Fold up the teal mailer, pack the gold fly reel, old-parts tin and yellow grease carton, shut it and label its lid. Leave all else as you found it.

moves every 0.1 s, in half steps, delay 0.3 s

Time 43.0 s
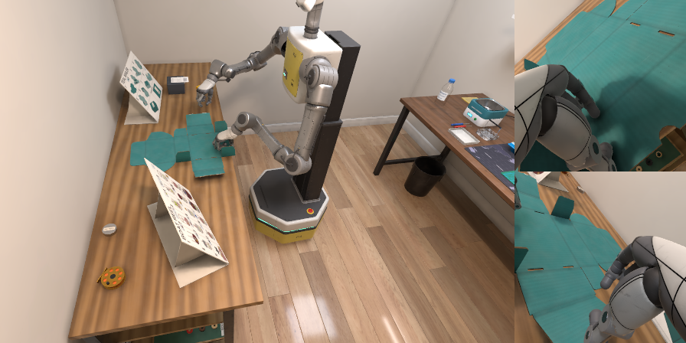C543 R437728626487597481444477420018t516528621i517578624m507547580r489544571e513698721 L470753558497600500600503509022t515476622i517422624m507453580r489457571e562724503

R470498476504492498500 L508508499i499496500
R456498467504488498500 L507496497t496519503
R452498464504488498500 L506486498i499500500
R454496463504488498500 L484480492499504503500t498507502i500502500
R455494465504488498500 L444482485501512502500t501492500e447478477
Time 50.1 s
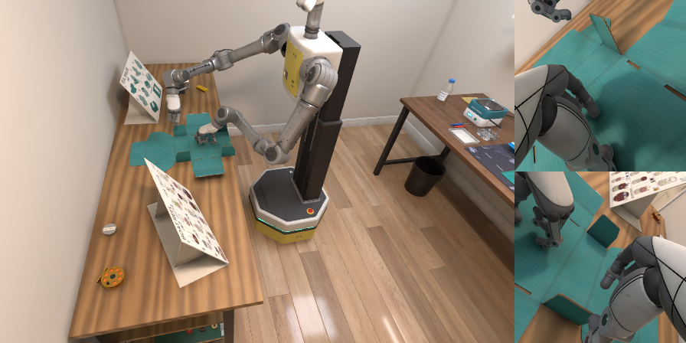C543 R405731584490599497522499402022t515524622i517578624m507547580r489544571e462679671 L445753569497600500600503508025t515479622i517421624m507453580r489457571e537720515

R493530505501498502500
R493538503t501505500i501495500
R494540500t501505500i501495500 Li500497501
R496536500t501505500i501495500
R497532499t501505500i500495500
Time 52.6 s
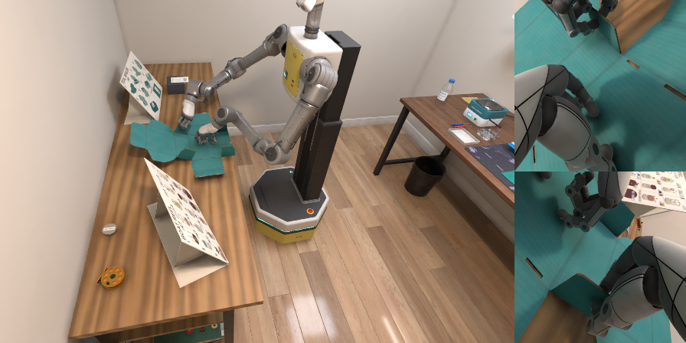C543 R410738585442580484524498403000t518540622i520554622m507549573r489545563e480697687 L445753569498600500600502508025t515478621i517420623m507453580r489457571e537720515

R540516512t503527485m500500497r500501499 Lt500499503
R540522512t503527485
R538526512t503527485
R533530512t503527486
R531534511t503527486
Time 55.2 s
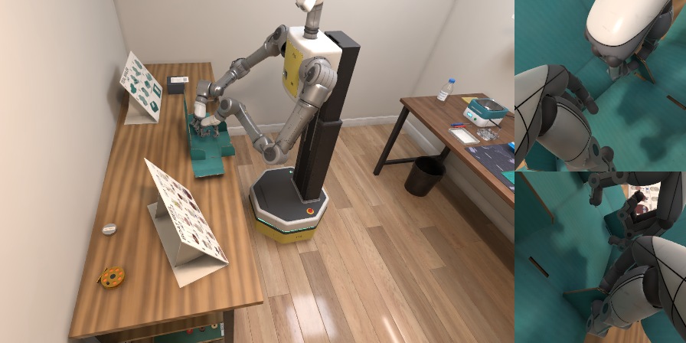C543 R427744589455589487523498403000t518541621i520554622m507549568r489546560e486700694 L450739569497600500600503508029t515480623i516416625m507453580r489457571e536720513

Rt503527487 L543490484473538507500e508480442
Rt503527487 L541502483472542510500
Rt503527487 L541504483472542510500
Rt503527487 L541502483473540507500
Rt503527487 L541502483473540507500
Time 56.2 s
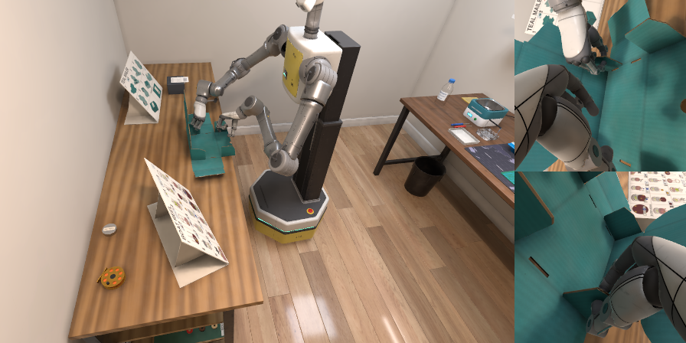C543 R427744589455589487523498403000t518541622i520554622m507549568r489546560e486700694 L472729559468588466582507443028t515480622i517419623m507453580r489457571e542709487

Rt503527487 L540506481472538510500e518460451
Rt503527487 L540506481473538509500
Rt503527487 L538504482475538508500
Rt503527487 L523502488484524504500
Rt503527487
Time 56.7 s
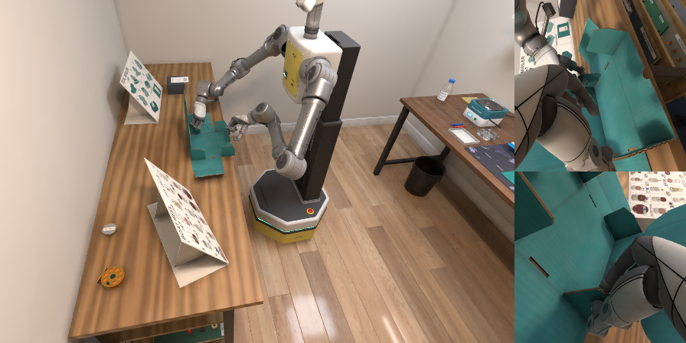C543 R427744589455589488523498403000t518541622i520554622m507549568r489546560e486700694 L482729554446574460555495416028t515480622i517419623m507453580r489457571e547699473

Rt503527487 L500500500
Rt503527487
Rt503527487
Rt503527487
Rt503527487 L500500500
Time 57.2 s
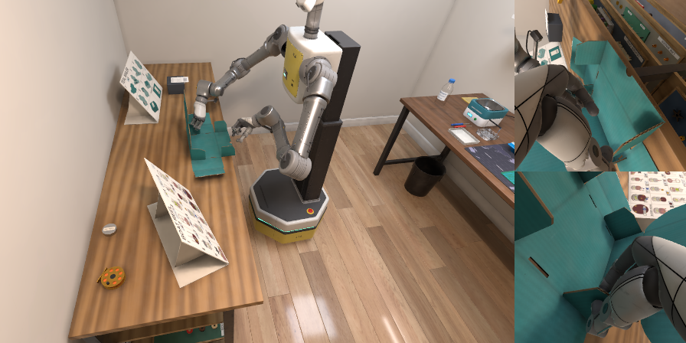C543 R427744589455589488523498403000t518541622i520554622m507549568r489546560e486700694 L486729552438568462542488410028t515480622i517419623m507453580r489457571e550693466

Rt502527487 L500502500
Rt502527487
Rt502527487
Rt502527487
Rt502527487
Rt502527487 L498506494t500498500i500503500
Rt502527487 L493520483t501497500i501505500
Rt502527487 L490526482t501497500
Rt502527487 L491518489t501496500i501505500
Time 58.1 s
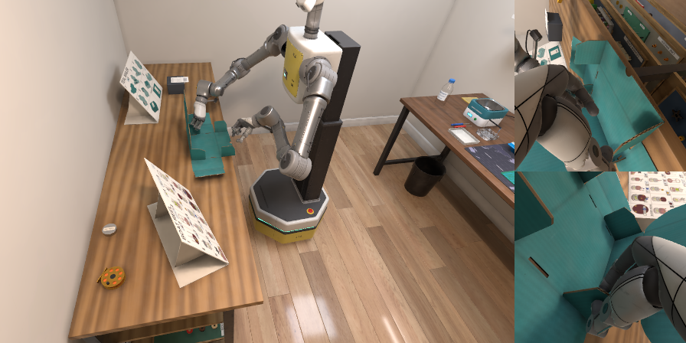C543 R427744589455589488523498403000t518541622i520554622m507549568r489546560e486700694 L486730552438568462542488410027t515480622i517419623m507453580r489457571e551693467

Rt502527487 L492512492t500496500i500505500
Rt502527487 L493510494t500496500
Rt502527487 L489512494t500496500i500505500
Rt502527487 L483520490t501496500i501505500
Rt502527487i505478482 L479524487t501496500i501505500
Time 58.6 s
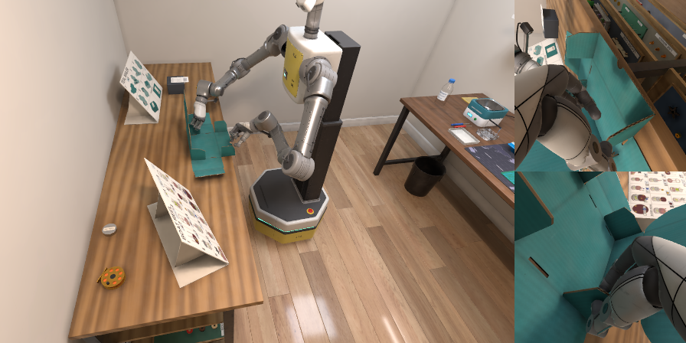C543 R427744589455589488523498403000t518541622i520554622m507549568r489546560e486700694 L483735549438568462542488410018t516474622i518427623m507453580r489457571e553692465

Rt502527487 L479522487t501496500i501505500
Rt502527487 L484516492t501496500i500505500
Rt502527487 L489512494t501496500i500505500
Rt502527487 L493506499t500496500i500505500
Rt502527487 L496502502t501496500i501505500
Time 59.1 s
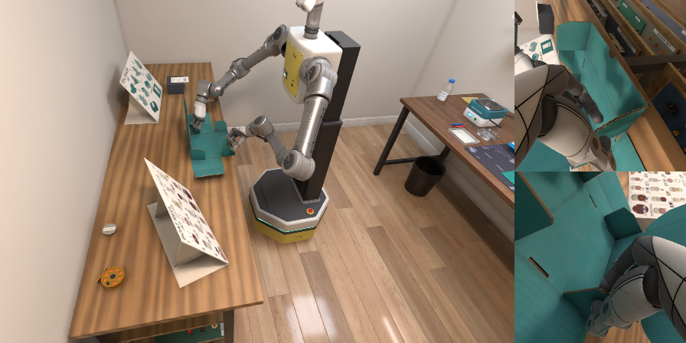C543 R427744589455589488523498403000t518541621i520554622m507549568r489546560e486700694 L478740546438568461542488410008t517468622i519434624m507453580r489457571e553691464

Rt502527487 L500500504t501496500i501505500
Rt502527487 Lt501496501i501505500
Rt502527487 L500498504t500496501i500505500
Rt502527487 L500498504t501495500
Rt502527487 L494498502503500492500t501494498i501506497r500500499
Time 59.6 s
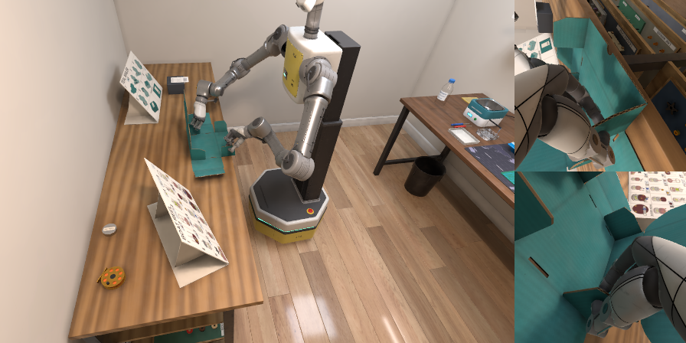C543 R427744589455589488523498403000t518541621i520554622m507549568r489546560e486700694 L477742546438568462542488410000t518462622i520441624m507453580r489457571e553692465

Rt502527487 L487494499506500478500t502484492i504516489m500500497r500500497e454460489
Rt502527487 L479488496508500466500t503475486i506524481e435440484
Rt502527487 L475486493510500461500t503473485i506525480m500500496r500500497e435432484
Rt502527487 L477488492510500461500t503472485i506526480m500500497r500500497e435428486
Rt502526487 L478488494510500463500t503473486m500500497r500500497
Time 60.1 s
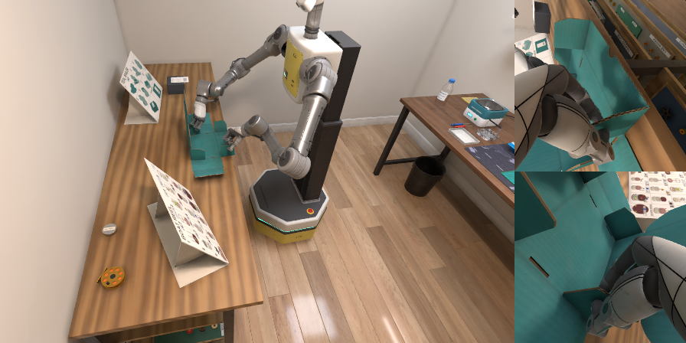C543 R427744589455589488523498403000t518541621i520554622m507549568r489546560e486700694 L475741546446576464541486410000t518459622i520444624m507453578r489456569e548689464

Rt502526487 L477490492510498461500t503473486m500500497r500500497
Rt502526487 L475492491510498461500t503473486m500500497r500499497
Rt502526487 L473494492510498461500t503473486m500500497r500499497
Rt502526487 L474496494510498461500t503473485m500500497r500499497
Rt502526487 L472498495512498460500t503472485m500500497
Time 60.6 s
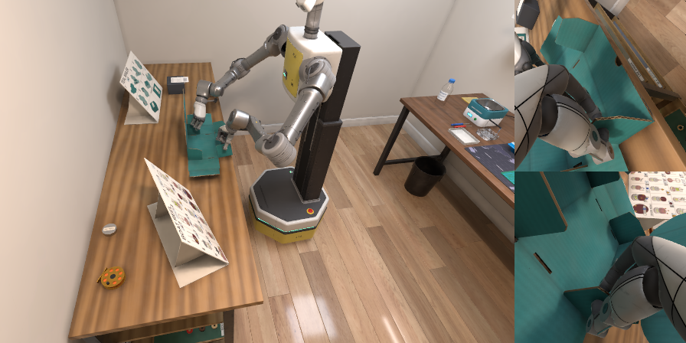C543 R427744589455589488523498403000t518541621i520555622m507549568r489546560e486700694 L470740545475593472534481408000t518458622i520444623m507453573r489456565e532670461

Rt502526488 L472500495512498460500t503472485m500499497r500499498
Rt502526488 L468504496509498470500t503472485i505524481
Rt502526488 L464508496t503471484r500498499
Rt502526488 L463514494t503471485
Rt502527487 L464524491t503471485
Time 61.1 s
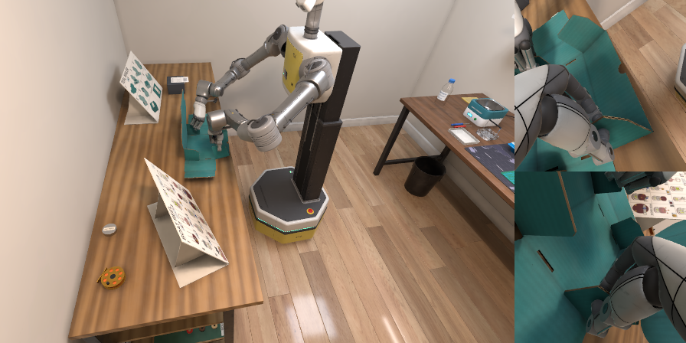C543 R427744589455589488523498403000t518541621i520555622m507549568r489546560e486700693 L465740543509598481527479406000t518459622i520445623m507452569r489455561e517655465

Rt502528486 L466534491t503471485
Rt503528486 L465542489t503470486i505525481
Rt503528486 L473544487t503470488
Rt503529486 L485526495t504468487
Rt503529486 Lt504469487i506527478
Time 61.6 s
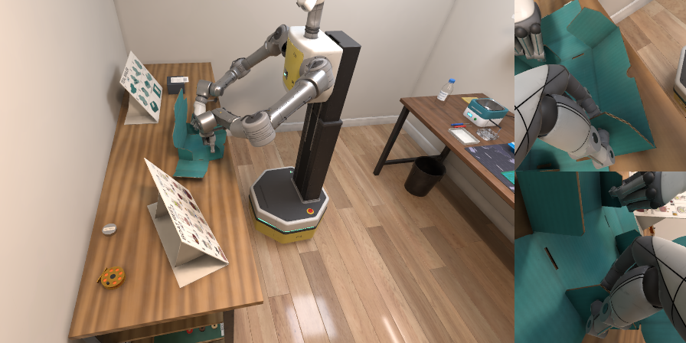C543 R427744590455589488522499403000t518539622i520555621m507549568r489546560e486700694 L457743542512597481526478406000t518462620i521445623m507452568r489453560e512654470

Rt503529486 L496506500t504469486m500500499
Rt503529486 Lt504469486
Rt503529486 L497504499t502483495i503515490
Rt503529486 L500500500500500500500t500500501i501500500m500501500
Rt503529486 L501498497t500501500i501500500
Rt503529486 L500498496i501499500m500500501
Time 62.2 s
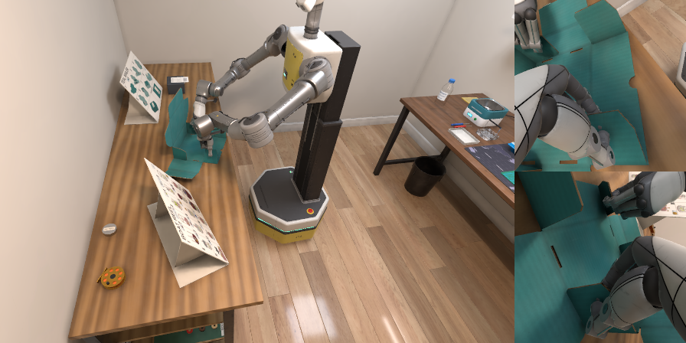C543 R426744590455589489522499402000t518539622i520555622m507549568r489546560e486700694 L454747541513597481526478406000t518462621i520444625m507451568r489453560e510657471

Rt503528486 L501488493t500501500
Rt503528487 L506470493t500501500i499499500
Rt503528487i505478484 L508458492501500502500t499505500i499495500
Rt503528487 L508456494500502504500t498508500i498489499m500501505r500502505
Rt503527487 L507462495498504512500t498511501i498486499m500502508
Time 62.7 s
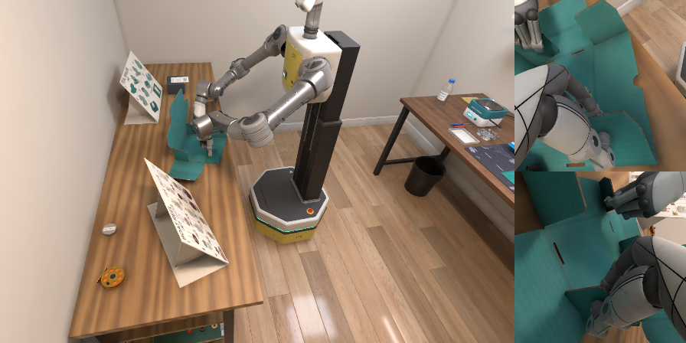C543 R427744589455589488522499403000t518540622i520554621m507549568r489546560e486700694 L454746540513597480526478406001t517464621i520442626m507452569r489453560e511656471

Rt503528486 L506472493499510522500t498511501i498486499m500501508r500501506
Rt503528486 L510482492499512529500t498509501m500500506r500501506e530492474
Rt503528486 L510486493498514531500t499505500i499495499r500501505
Rt503528486 L509488496499514533500t500501500m500500502r500501504
Rt503528486 L508488494501514532500t500499500
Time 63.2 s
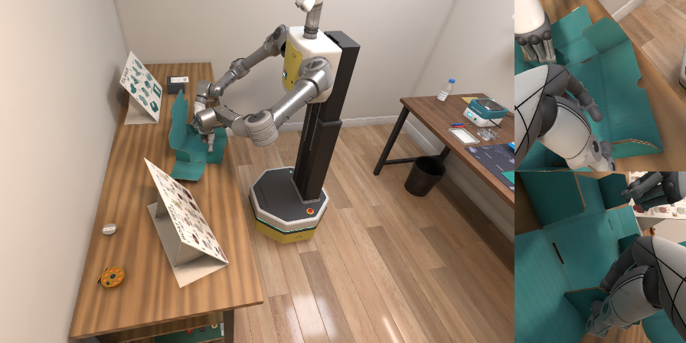C543 R427744589455589488523498403000t518540622i520554621m507549568r489546560e486700694 L455736538502598479524480405019t515476622i518427624m507453576r489455565e516650465

Rt503528486 L510488493500514530500t500498500m500500501
Rt503528486 L508488494498512531500t500497500
Rt503528486 L508488494499512533500
Rt503528486 L508488494499514533500t500498500
Rt503528486 L508490492499514533500
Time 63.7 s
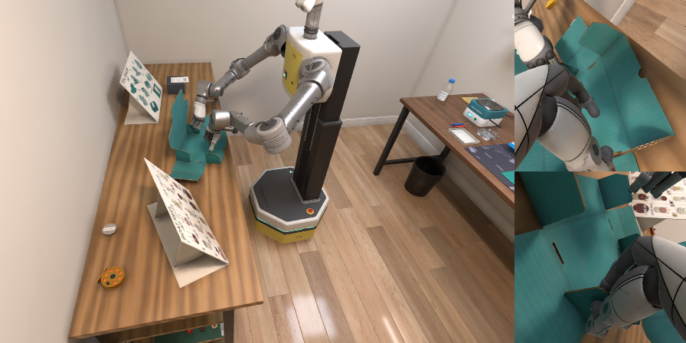C543 R427744589455589488523498403000t518540622i520554621m507549568r489546560e486700694 L456732536471594480517485403026t515480622i517422624m507453580r489456571e527653458

Rt503528486 L508490492498514531500t500499500
Rt503528486 L506490493498514531500
Rt503528486 L507490495499514533500
Rt503528486 L507494495500510526500
Rt503528486
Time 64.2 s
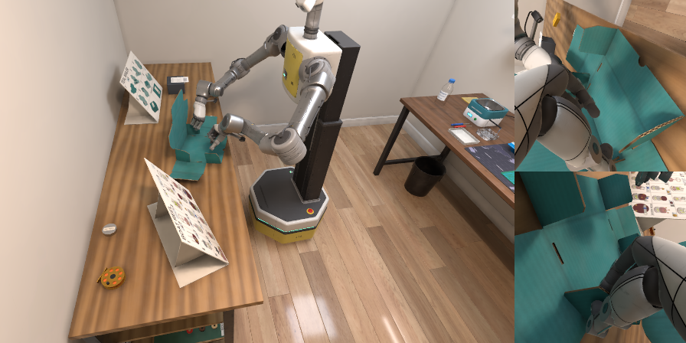C543 R427744589455589488523498403000t518540622i520554621m507549568r489546560e486700694 L457728535442580484509487401023t515477622i517422624m507453580r489456571e540660453

Rt503528486 L500500500
Rt503528486i505479484
Rt503528486
Rt503528486 L504510494500496500500t501497500i501503500
Rt503528486 L506532482500490500500t501495500i501505500
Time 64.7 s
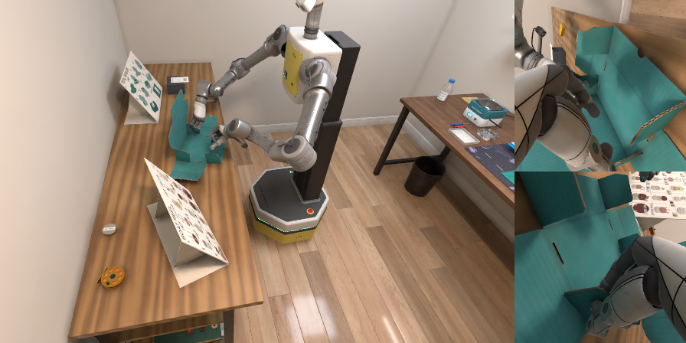C543 R427744589455589488523498403000t518540622i520554621m507549568r489546560e486700694 L457726534428569489504488401023t515476622i517422624m507453580r489456571e549666452

Rt503528486 L500542478501488502500t501495500
Rt503528486 L485536485t501495500i500505500
Rt503528486 L477528492498498501500t501495500i500505500
Rt503528486 L477522497t501495500i500505500
Rt503528486 L482516499t501495500i501505500
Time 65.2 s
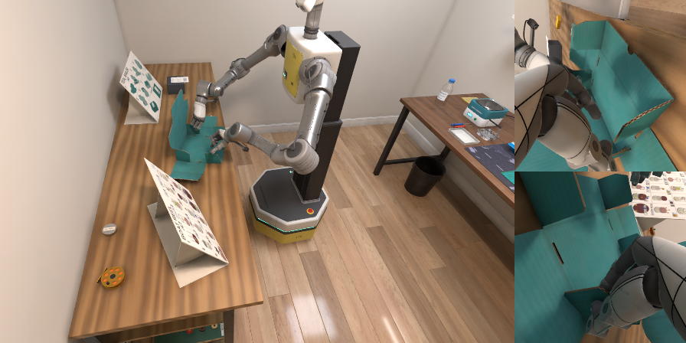C543 R427744589455589488523498403000t518540622i520554621m507549568r489546560e486700694 L458732531429569485509488401016t516472622i518427624m507453580r489456571e552671453

Rt503528486 L489510500t501495500i501505500
Rt503528486 L494506500t501495500i501505500
Rt503528485 L499502503t501495500i500505500
Rt503528485 L502498504t501495500i500505500
Rt503528486 L502498506t501495500i500505500
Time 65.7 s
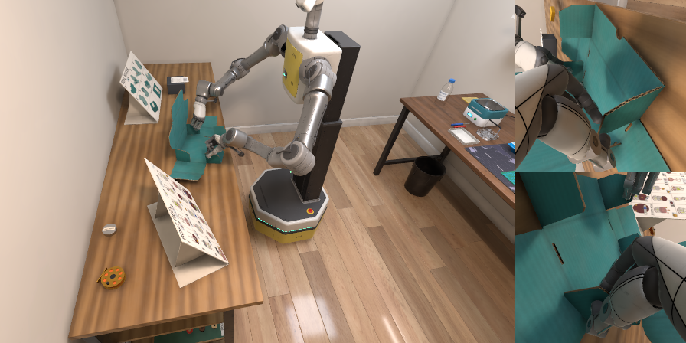C543 R427744589455589488523498403000t518540622i520554621m507549568r489546560e486700694 L452738529429568484510488401005t517465622i519434624m507453580r489456571e549675455

Rt503528486 L500498506t501495500i501505500
Rt503528486 Lt501495500i501505500
Rt503528486 L495500504501500491500t501490496i502510494m500500499r500500499
Rt503528486 L484500504499500477500t502480489i504519486m500500496r500500497
Rt503528486 L476500504498500464500t504472483i506526479
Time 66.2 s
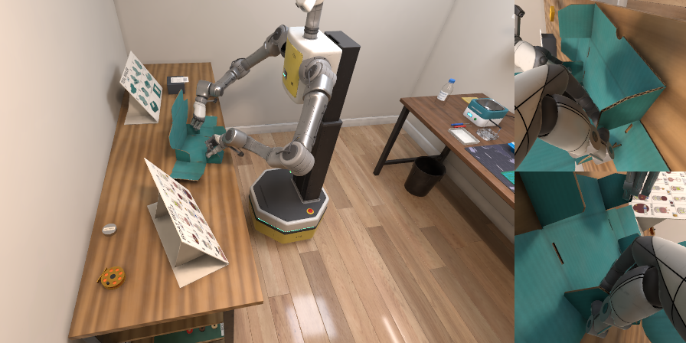C543 R427744589455589488523498403000t518540622i520554621m507549568r489546560e486700694 L452738530429568484510488401000t518458623i519440624m507453580r489456571e549675456

Rt503528486 L473498503496500460500t503473484i505525481m500500496r500500497
Rt503528486 L474500500496500460500t503472485m500500497r500500497
Rt503528486 L474502500496498460500t503473485i505525482m500500497r500500497
Rt503528486i505479485 L473504498496498460500t503473485m500500497r500500497
Rt503528486 L472506496496498458500t503473485m500500497r500499497
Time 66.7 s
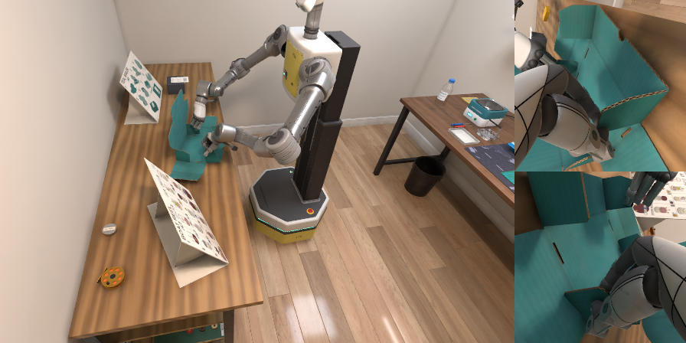C543 R427744589455589488523498403000t518540622i520554621m507549568r489546560e486700694 L448739531445582484507485401000t519456621i520442623m507453576r489456568e532660457

Rt503528486 L472508496494498459500t503473486m500500497r500499497
Rt503528486 L476510499494498461500t503472486m500500497r500499497
Rt503528486 L478514500496498460500t503472486m500499497
Rt503528486 L478518500496498460500t503472485r500499498
Rt503528486 L481520501498498468500t503473485
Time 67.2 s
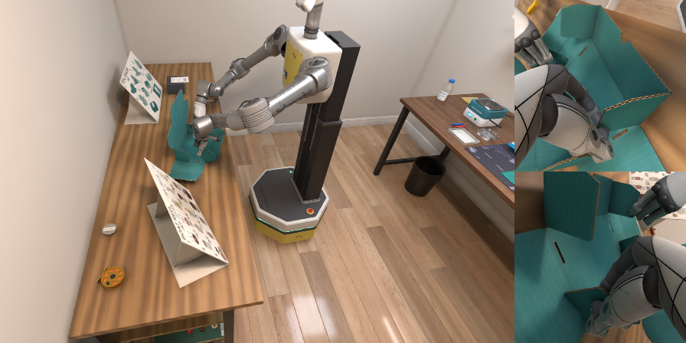C543 R427744589455589488523498403000t518540622i520554621m507549568r489546560e486700694 L442740531478596481500480402000t519457621i520442623m507453571r489455563e508639470

Rt503528485 L486522502497498484500t503473485m500499499r500499499
Rt503528485 L489522500t503473485
Rt503528485 L490524498t504473486
Rt503528485 L492522497t504473486
Rt503528485 Lt504473486
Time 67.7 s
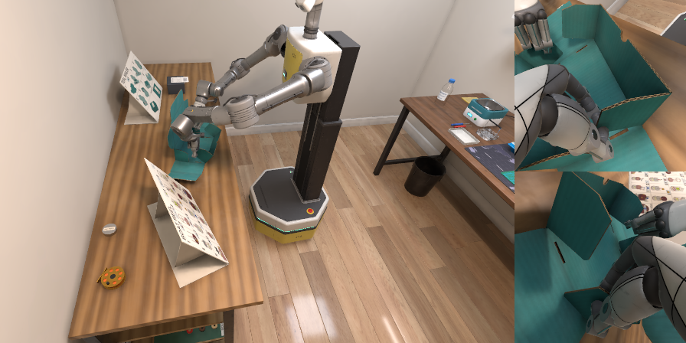C543 R427744589456589488523498403000t518540622i520554621m507549568r489546560e486700694 L438744532506598480495480402000t519456621i520442623m507452568r489454560e497646483

Rt503528485 Lt504473486
Rt503528485 Lt504473486
Rt503528485 Lt504473486
Rt503528485 L502506499498500501500t502486494i502514492
Rt503528485 L502502499t500499500i500501500
Rt503528485 L501498497500500500500t500501500i500499500
Rt503528485 L500496496
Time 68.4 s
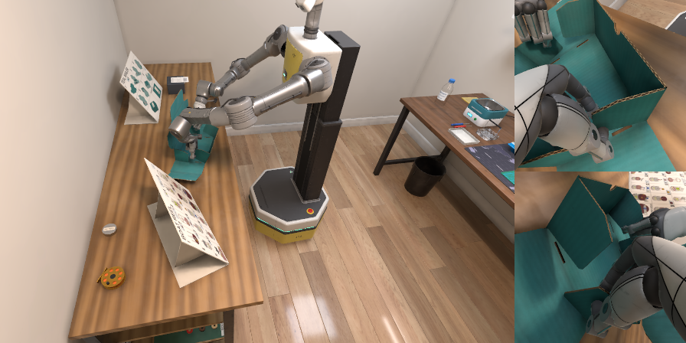C543 R427744589455589488523498403000t518540622i520554621m507549568r489546560e486700694 L436746532507598480495480402000t519457621i520442623m507451567r489454560e496648486

Rt503528485 L501488493t500500499i500499500
Rt503528485 L506470493t499503500i499496500m500501503r500501503
Rt503528485 L510456493500500504500t499508501i499492501m500501506r500502506
Rt503528485 L515452494501500508500t498511501i498489500m500501506r500503507e513458475
Rt503528485 L521462493500500515500t498512501i498489501m500500507r500502507e526460463
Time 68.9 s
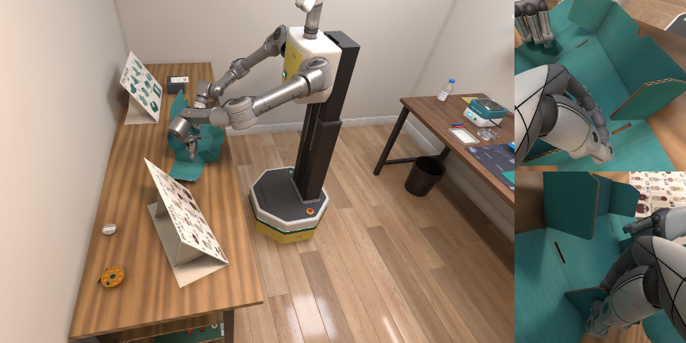C543 R427744589456589488523498403000t518540622i520554621m507549568r489546560e486700694 L436745531507598480494480402000t518458621i520441623m507451567r489454560e496648485

Rt503528485 L532474498500500526500t498512500i498489500m500500506e538466451
Rt503528485 L541484500503500533500t499507500m500501505r500500503e548464445
Rt503528485 L541484500505500537500e550466449
Rt503528485 L543488499503502538500t500501500e556486448
Rt503528485e500500494 L543488504504502535500r500500501e563512448
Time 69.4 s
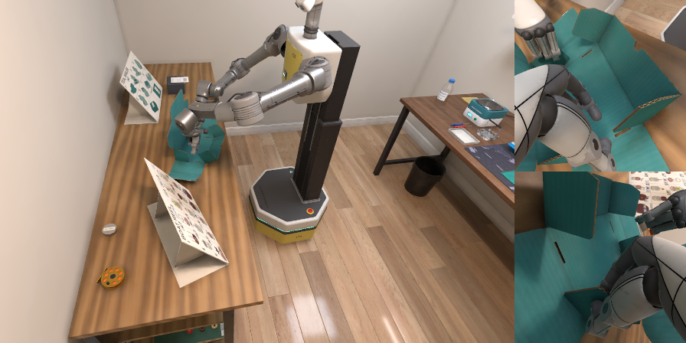C543 R427744589456589488523498403000t518540622i520554621m507549568r489546560e486700694 L440735530495598479497479402017t516472622i518426624m507452577r489457569e503637475

Rt503528485e500502494 L544490506504502535500e574542445
Rt503528485 L543490504505502537500m500500501
Rt503528485 L542490502505502537500
Rt503528485 L539490501503500538500
Rt503528485 L539492501503500538500
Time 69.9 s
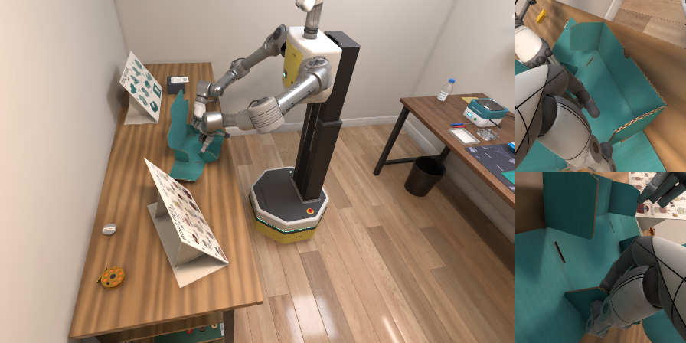C543 R427744589456589488523498403000t518540622i520554621m507549568r489546560e486700694 L450730531462591483503482402022t515476622i517423623m507453580r489457571e520636460

Rt503528485 L539492499504500540500
Rt503528485 L529494496501500532500
Rt503528485 L514500496
Rt503528485
Rt503528485i505480486
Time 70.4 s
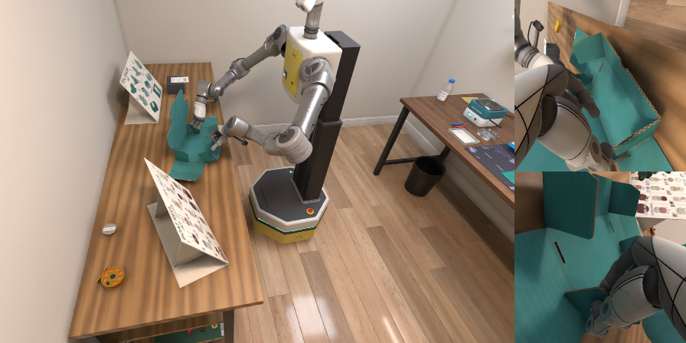C543 R427744589456589488523498403000t518540622i520554621m507549568r489546560e486700694 L460726532433573486507488401022t515476622i517423623m507453580r489457571e546658451

Rt503528485
Rt503528485
Rt503528485 L497504499t500499500i500502500
Rt503528485 L482522493t501495500i501505500
Rt503528485 L468538485
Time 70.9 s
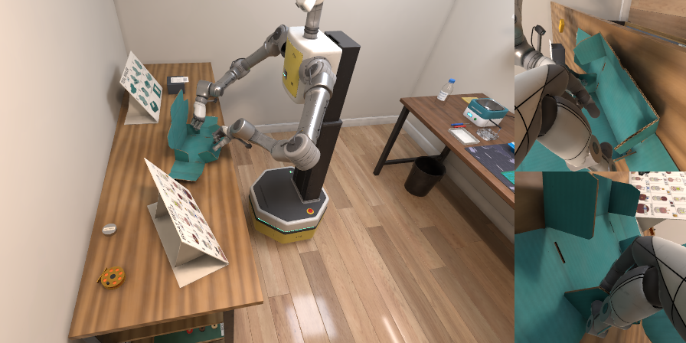C543 R427744589456589488523498403000t518540622i520554621m507549568r489546560e486700694 L461726532428568486508488401022t515476622i517423623m507453580r489457571e551663450

Rt503528485 L464538487t501496500i501505500
Rt503528485 L469530494t501496500i500505500
Rt503528485 L477524497t501496500i500505500
Rt503528485 L481520497t500496500i500505500
Rt503528485 L487514499t501496500i501505500
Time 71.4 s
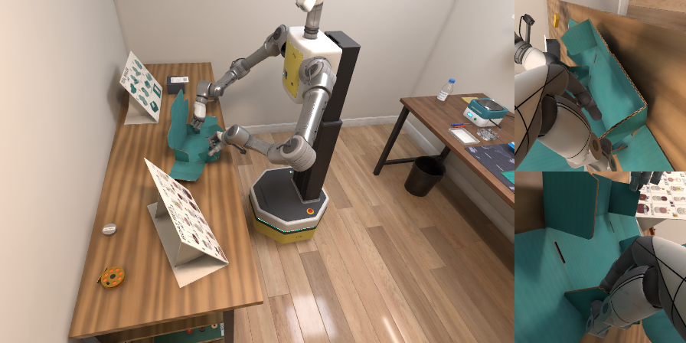C543 R427744589456589488523498403000t518540622i520554621m507549568r489546560e486700694 L454734529429569486508488401014t516471622i518429624m507453580r489457571e548666452

Rt503528485 L491508499t501496500i501505500
Rt503528485 L496502502t501496500i501505500
Rt503528485 L499500503t500496500i500505500
Rt503528485 L500500504t500496500i500505500
Rt503528485 Lt500496500i500505500
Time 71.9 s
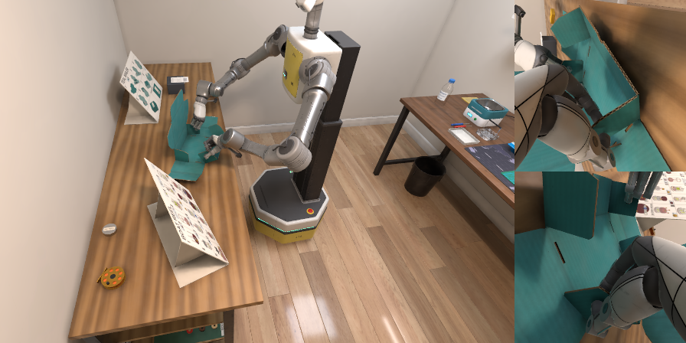C543 R427744589456589488523498403000t518540622i520554621m507549568r489546560e486700694 L450738528429569486508488401003t517464622i519436624m507453580r489457571e545669454

Rt503528485 L502498504t501496501i501505500
Rt503528485 L500498504501500497500t500501500i500501499
Rt503528484 L492498506500500485500t501490496i502510494m500500498r500499498
Rt503528484 L480498504496500471500t502480490i504519487m500500496r500500497
Rt503528484 L474498505495500463500t504472485i506524482r500500497
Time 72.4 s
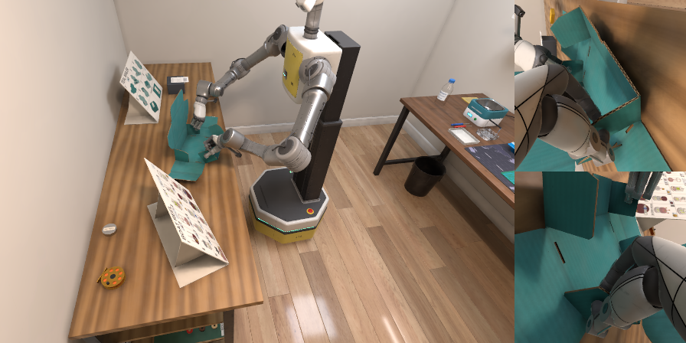C543 R427744589456589488523498403000t518540622i520554621m507549568r489546560e486700694 L450738529429569486508488401000t518460623i519443625m507453580r489457571e545669455

Rt503528484 L474500505496500458500t503473486m500500496r500500497
Rt503528485 L476500504496500458500t503472486r500500497
Rt503528485 L477502503496500458500t503472486m500500497r500500497
Rt503528484 L474504500494498466500t503472486m500500497r500500497e384374601
Rt503528484 L474504494493496473500t503472486i505522484m500500497r500499497e442460557
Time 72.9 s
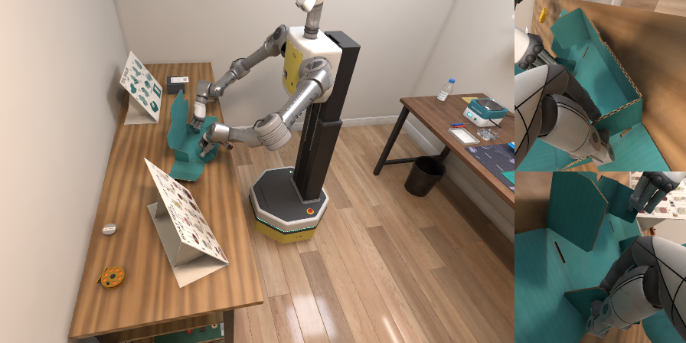C543 R427744589456589488523498403000t518540622i520554621m507549568r489546560e486700694 L445739530451586485503484401000t518459621i520445622m507453576r489456567e524649459

Rt503528484 L481504497495496472500t503472486m500500497r500499497e476520525
Rt503528484 L487508501496498465500t503472485m500500497r500499497
Rt503528484 L482512503495500463500t503472485i505523483m500500497r500499498
Rt503528484 L481516506494500461500t503472485m500500497
Rt503528485 L481520506495500463500t503472485m500499497r500498499
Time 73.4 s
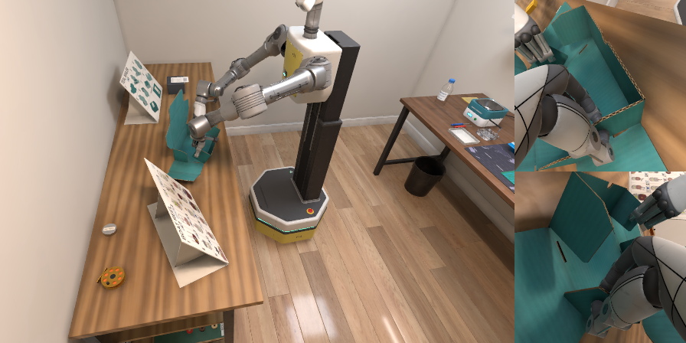C543 R427744589456589488523498403000t518540622i520554621m507549568r489546560e486700694 L440740530478596481498480402000t518459622i520445622m507452572r489456562e503630475

Rt503528485 L480528504497498477500t503472485
Rt503528484 L484530503t504472485
Rt503528484 L493522499497500499500t504472486i505523484
Rt503528484 Lt504472486
Rt503528484 Lt504472486
